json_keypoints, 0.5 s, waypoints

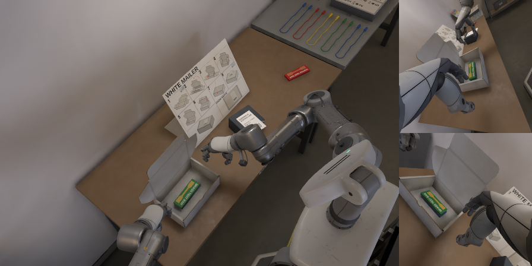R 521 -141 146, 9 3 -100, 95 30 10, 62, tips 12 12 134, 26 90 135, 6 90 135, -11 44 71. L 528 187 162, 1 -6 -100, -32 95 -6, 62, tips 12 -12 134, 26 -90 136, 7 -90 136, -11 -43 71. Base. Camera 96 428 1376, 37 -43 -82, -81 -58 -7
{"right": {"points": [510.3, -144.5, 265.3, 482.4, -152.7, 141.9, 560.2, -128.4, 149.9], "thumb": [12.2, 11.9, 133.9], "index": [26.0, 89.9, 135.2], "middle": [6.5, 90.2, 135.1], "ring": [-10.8, 43.6, 71.2]}, "left": {"points": [526.5, 194.5, 282.2, 515.2, 225.7, 159.8, 541.2, 148.3, 165.0], "thumb": [12.2, -11.9, 133.9], "index": [25.9, -90.0, 135.5], "middle": [6.9, -89.9, 135.6], "ring": [-10.8, -43.1, 71.0]}, "base": [0.0, 0.0, 0.000]}

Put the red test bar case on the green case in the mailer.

{"right": {"points": [509.7, -339.1, 270.3, 477.5, -341.3, 147.5, 559.4, -334.0, 153.6], "thumb": [12.6, 11.4, 134.0], "index": [26.0, 90.1, 135.2], "middle": [6.4, 90.4, 135.2], "ring": [-10.8, 43.1, 70.5]}, "left": {"points": [526.6, 194.3, 282.0, 515.4, 225.5, 159.7, 541.4, 148.2, 164.9], "thumb": [12.1, -11.5, 133.6], "index": [25.9, -89.8, 135.6], "ring": [-10.8, -43.0, 71.1]}}
